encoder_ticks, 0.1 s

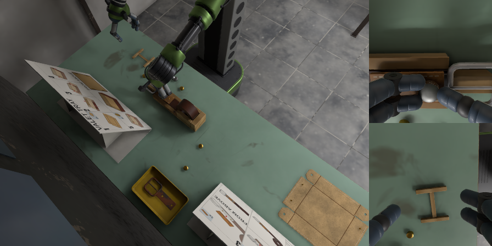R joints -27 -11 103 -19 -58 -149, 427 -80 128, -2 0 -100, -100 -2 2, 69, tips 0 -43 145, 12 42 146, -12 42 146. L joints 5 11 63 38 -82 73, 505 193 33, 1 3 -100, -6 -100 -3, 13, tips 0 15 129, 12 -14 131, -12 -15 130. Torso joints 811. Base. Camera 757 661 903, -23 -31 -92, -70 71 -6
1746,1928,3218,1834,1392,349,69,0,-43,145,12,42,146,-12,42,146,2103,2174,2760,2484,1117,2875,13,0,15,129,12,-14,131,-12,-15,130,811,0,0,2048

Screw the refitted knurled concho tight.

1746,1928,3218,1835,1392,349,69,0,-44,145,12,43,146,-12,42,146,2075,2263,2633,2349,926,2528,0,0,11,127,12,-10,129,-12,-11,129,811,0,0,2048
